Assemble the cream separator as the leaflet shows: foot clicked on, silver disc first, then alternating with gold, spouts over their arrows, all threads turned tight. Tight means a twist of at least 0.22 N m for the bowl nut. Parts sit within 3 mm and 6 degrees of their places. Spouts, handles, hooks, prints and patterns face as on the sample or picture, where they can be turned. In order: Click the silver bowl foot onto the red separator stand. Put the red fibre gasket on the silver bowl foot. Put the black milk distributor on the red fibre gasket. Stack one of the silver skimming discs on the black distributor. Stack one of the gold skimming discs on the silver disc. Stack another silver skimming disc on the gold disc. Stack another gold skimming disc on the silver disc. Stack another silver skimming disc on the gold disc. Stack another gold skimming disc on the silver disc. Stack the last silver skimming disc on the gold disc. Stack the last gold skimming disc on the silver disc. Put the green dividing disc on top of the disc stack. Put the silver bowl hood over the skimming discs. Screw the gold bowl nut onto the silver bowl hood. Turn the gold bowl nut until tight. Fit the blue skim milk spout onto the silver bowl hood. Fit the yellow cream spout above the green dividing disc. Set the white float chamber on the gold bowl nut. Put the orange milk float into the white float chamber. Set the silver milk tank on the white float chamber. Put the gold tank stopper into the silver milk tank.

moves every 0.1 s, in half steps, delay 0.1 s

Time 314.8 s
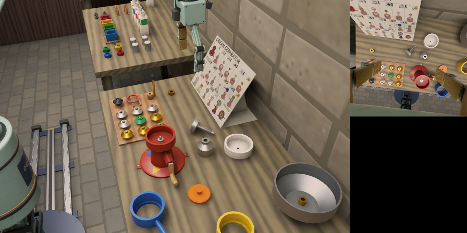C539 R505653527500600500528500404176e411508490

hold
R500496500500496500500
R502492501501490503500
R504502500503476506500
R510524498506458510500
R514540499508446511500
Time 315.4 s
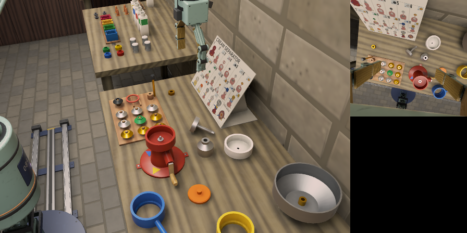C539 R506654527496600502546503411176e414510490

R516548499511438513500
R516552499513436514500
R515554497514436512500
R514556499517438511500
R514554499519438510500
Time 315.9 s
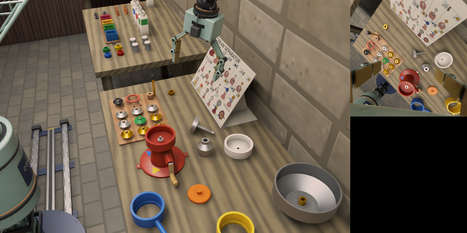C539 R510668527481598507586520453176e430524490

R516556499520438508500
R514556499523438508500
R515556497524438506500
R515558497526440507460
R513558500528442508460
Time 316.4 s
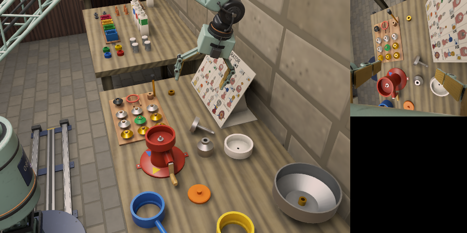C539 R514683526468594512594531514176e445541489

R516560499530442507460
R514562499531442505460
R514562499534442504460
R514566499535444503460
R514570499538446502460
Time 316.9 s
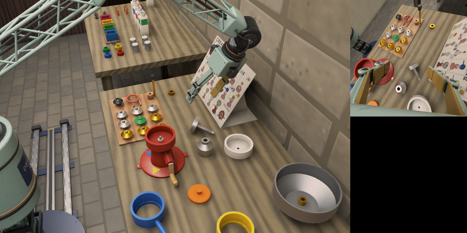C539 R518699526454587517568522570116e460563488

R514572499538448502460
R514578499536452501460
R510568498527466501460
R504550500516482499461
R502526501507492499500
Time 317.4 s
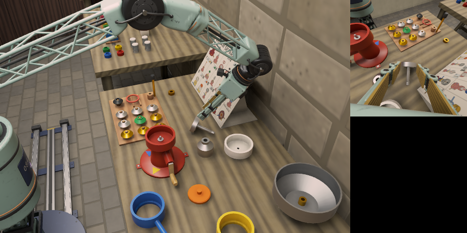C539 R521717526445581521537501593044e469586487

hold
R500500500
hold
hold
R500508500500498500500
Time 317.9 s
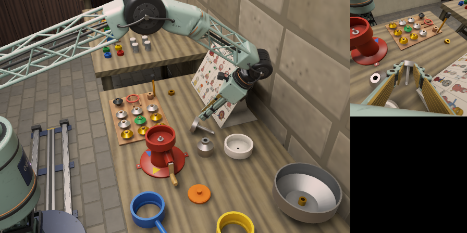C539 R521718526445581521536500593033e470587487

R501520503500494500500
R502540505500494500500
R501556503
R500566500
R500566500
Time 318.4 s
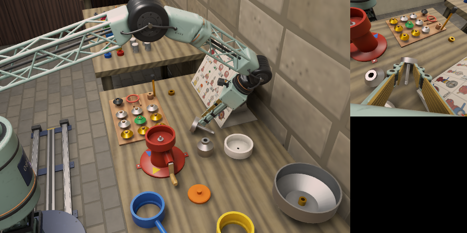C539 R522730526444581519533500595033e472597488

R500556500
R500542500
R500526500
R500518500
R500510500
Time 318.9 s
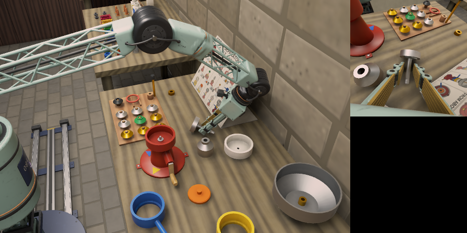C539 R522740526444581519533500594033e474605489

hold
hold
R500500500499500497474
hold
R500500500500500500500
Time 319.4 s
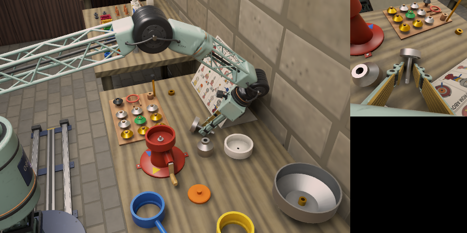C539 R522740527445582519533500594025e474603489

R500502500
hold
hold
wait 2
R500488500
R498470499
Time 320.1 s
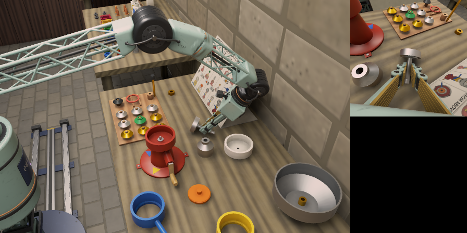C539 R522740526445581519533500594014e474603489

R496438498496500498500
R496414495492502498500
R489396490484504496500
R482394484478506495500
R472400476469508490500
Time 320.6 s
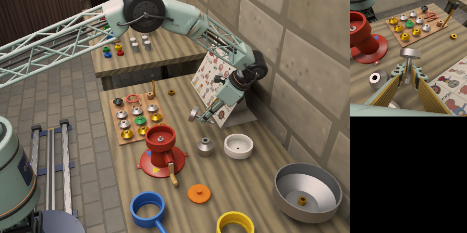C539 R519718524450585513537507593014e467580490

R467410472460510486500
R459418467453512482500
R452426461444514477500
R448436457441516476500
R448446457439518470500
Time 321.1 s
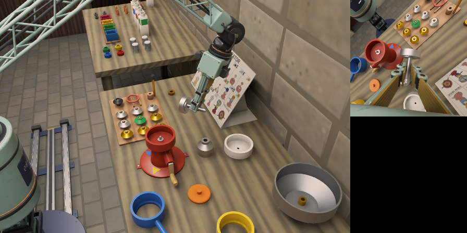C539 R507698515467593481554534577014e447548499

R448458457441518467500
R447466459442518465500
R449474460444518464500
R449478460449518464500
R449478460450516462500
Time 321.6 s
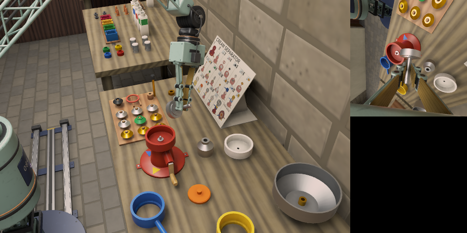C539 R493690503491581442579541546014e430535514

R450482458451514461500
R451484461453512457500
R451488461455512456500
R450494462455510456500
R452506461458508455500
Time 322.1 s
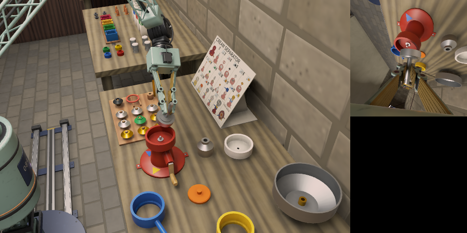C539 R480687492511552415595519524014e424540531

R455516465460506456500
R469524477471504469500
R485528490483502484500
R494520495
hold
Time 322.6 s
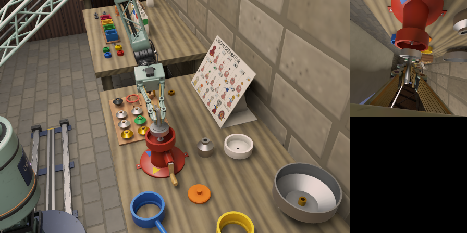C539 R473692487519528406598500520014e428556543

hold
hold
R500510500
R500522500
R500526500
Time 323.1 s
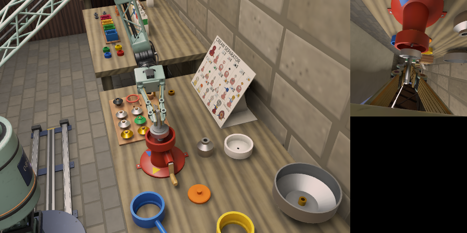C539 R473694487519529406598500519014e429557543

R500524500
R500520500
R500516500
R500512500
R500510500
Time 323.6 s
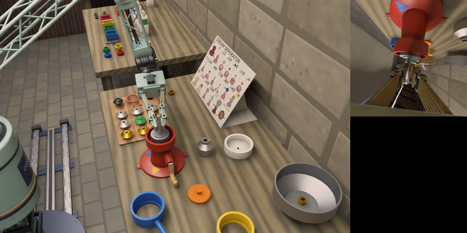C539 R473700487519529406598500519014e431562545

R500508500
R500506500
R500510500
R500514500
R500522500
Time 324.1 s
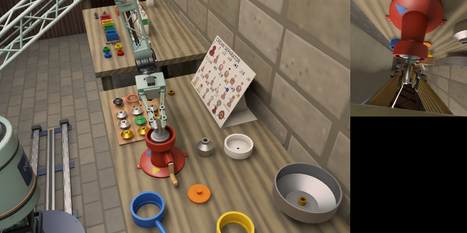C539 R473701487519529406598500520014e431564545

R500528500
R500530500
R500532500
hold
hold
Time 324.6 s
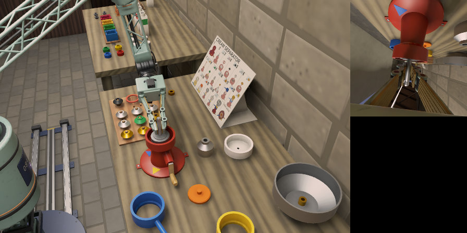C539 R473703487519526405598500520015e432568547

hold
R499514502
R499508502
R499504502
R499500502
R499498502
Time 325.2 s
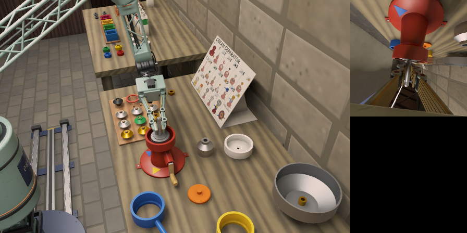C539 R473703487519527406598500520014e432567546

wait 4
R499496502
R500496500500500500500
hold
hold
R500498500500500500529
hold
hold
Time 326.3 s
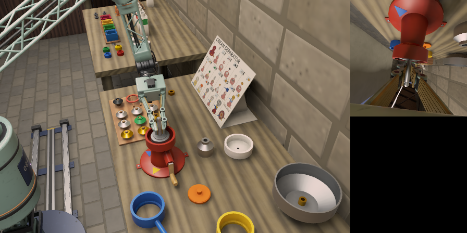C539 R473703487519528406598500520016e432566546

hold
hold
hold
R500498500
R499486502
R499470502
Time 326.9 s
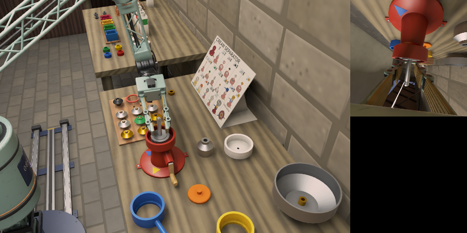C539 R473703487519528406598500520044e432565546

R496446507503500499500
R493424517507502499500
R483416541515504497500
R476428562523504494540
R467452580528506494540
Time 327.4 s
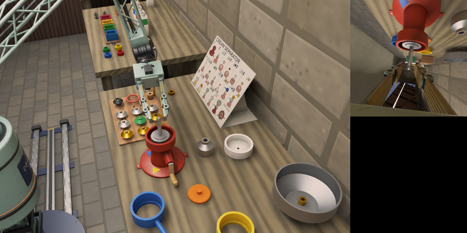C539 R470686493519536408598496519043e419543541

R463478587531508493540
R464502594535510494531
R464516594537510495500
R464526594536512496500
R462536593536512496500
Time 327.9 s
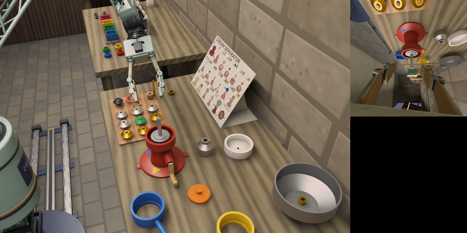C539 R461683517517560422598485510086e404530541

R462542593538512497500
R462544593539512498500
R464548594538514500500
R465550592538514500500
R465554592538514500500
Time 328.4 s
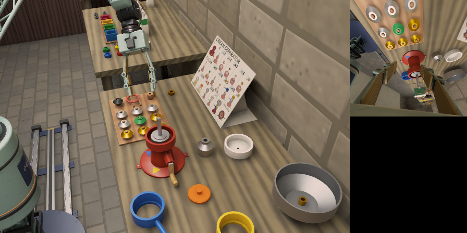C539 R451694542512580442598481494086e398527544

R463552591538514502500
R463554591538514502500
R464554590538514504500
R464556590538514504500
R466558591538514504500
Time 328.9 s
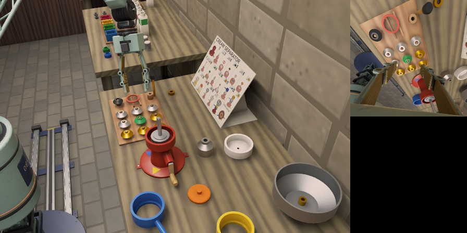C539 R441707566507594467596485477086e396528547

R465560588536514505500
R467560584536514505500
R469564576533514506500
R474562563529512506500
R485550542520506504500
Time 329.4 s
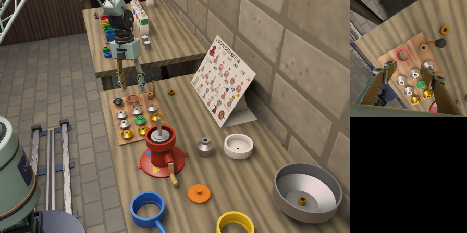C539 R432723588502600492592495462086e397535553

R493536521514504503500
R496520507
hold
hold
hold
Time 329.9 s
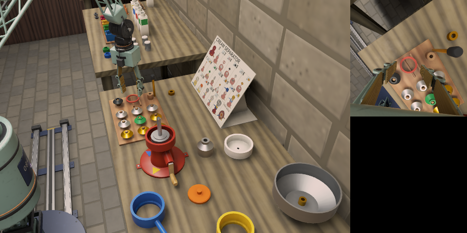C539 R431729593501600500591499459086e399537554

hold
hold
R500514500
R501526498
R500532500
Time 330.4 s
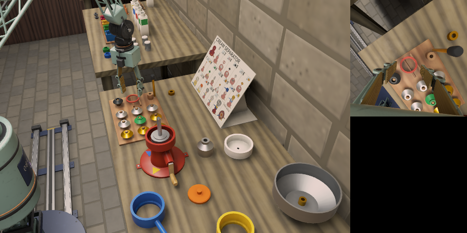C539 R431731593500600500591500460086e401540555

R500528500
R500522500
R500514500
R500506500
hold
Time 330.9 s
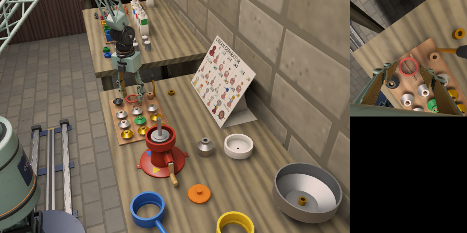C539 R431737592500600500591500460086e402543557

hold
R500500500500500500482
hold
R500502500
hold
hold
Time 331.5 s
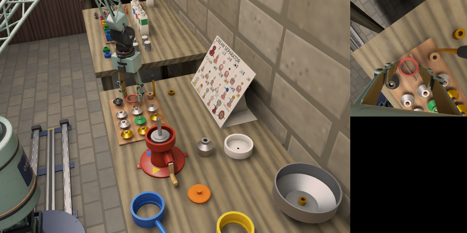C539 R431737592500600500591500459071e402544557

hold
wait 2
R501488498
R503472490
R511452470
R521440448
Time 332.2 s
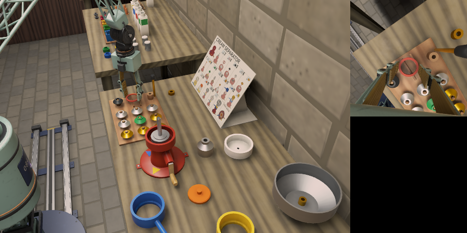C539 R431733591501600500591499460071e402539554

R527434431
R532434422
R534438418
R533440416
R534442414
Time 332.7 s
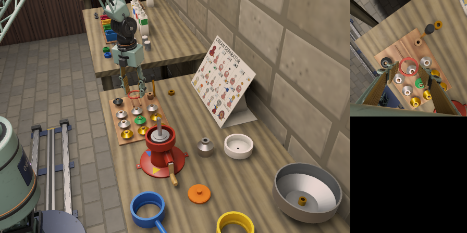C539 R439716571500600502591500460071e403523533

R535444412
R535444412
R535446412
R536446410
R536448410
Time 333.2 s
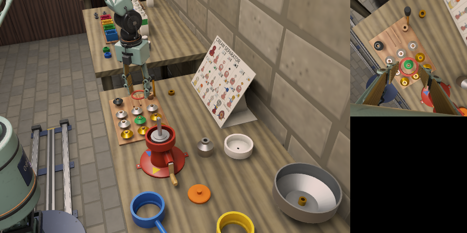C539 R448701548500600502591500460071e404511512

R538448411
R536448410
R537450409
R537452409
R538454407
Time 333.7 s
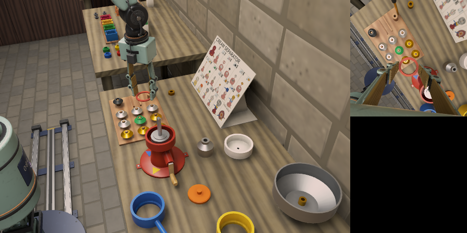C539 R458687523500600502591501460071e401501492

R539456405
R540462403
R541468404
R542482402
R539502405496500500500
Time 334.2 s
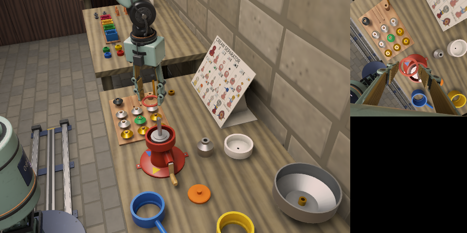C539 R468676498500600502591501460071e401497475

R529542427
R519578456
R512598481
R504594493
R500570500
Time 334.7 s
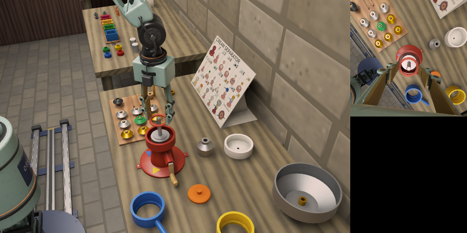C539 R473692484499600501591501460071e416508472

R499544502
R499518502
hold
R500500500
hold
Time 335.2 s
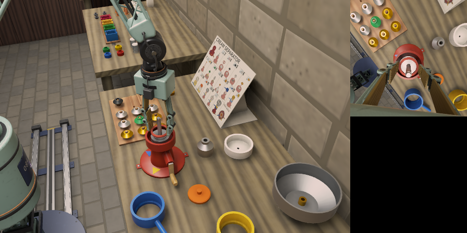C539 R473700484500600500592500460071e420511474

R500504500
R500516500
R500528500
R500526500
R500514500500500500510
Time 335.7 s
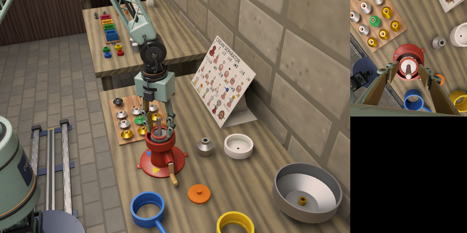C539 R473704484500600500591500460071e424514474

R500506500500500500505
hold
R500502500
hold
hold
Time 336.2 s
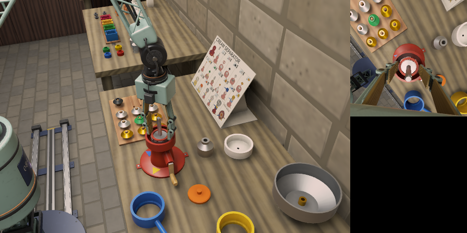C539 R473705484500600500591500460076e424514474

R500490500
R500472500
R498442504
R495420506
R489406517500500500500
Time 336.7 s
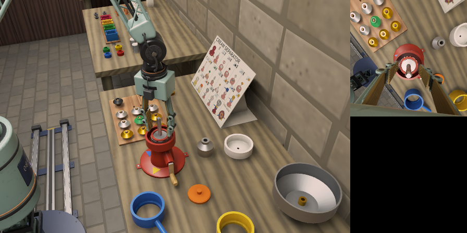C539 R473697485500600500592500460076e416507473

R481404531
R470418552
R459436569
R450464582
R444488588501500503492
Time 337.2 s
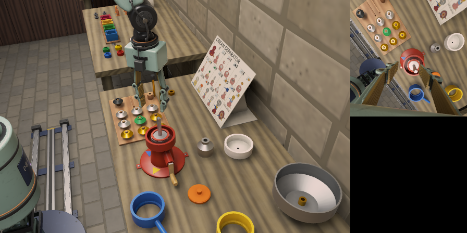C539 R466676497501600500591499459076e397495478

R444510593
R444522593
R445532591
R444538588
R445544587
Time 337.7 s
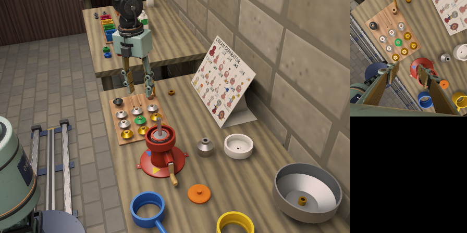C539 R451680521501600498591499459068e393497494

R448546586
R449548584
R449550584
R447552583
R449554584
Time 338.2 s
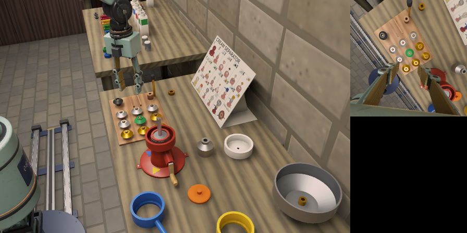C539 R438692544501600498591499459068e393504513

R448554581
R450556582
R451558580
R451560580
R450562578
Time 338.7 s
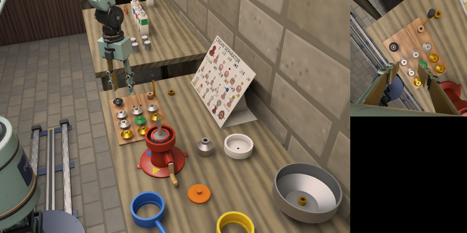C539 R425706565500600498591499459068e391515534

R454564575
R458568566
R465568554
R477554535
R491538518
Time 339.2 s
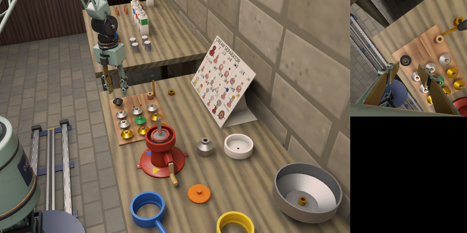C539 R414723582500600498591499459068e390529552

R497518505
hold
R497500501
hold
R500502500
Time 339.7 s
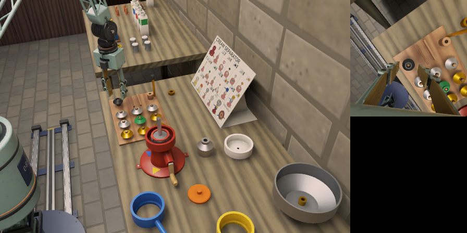C539 R413727584500600500591500459068e391530553

hold
R500506500
R498518499
R498528499
R500530500
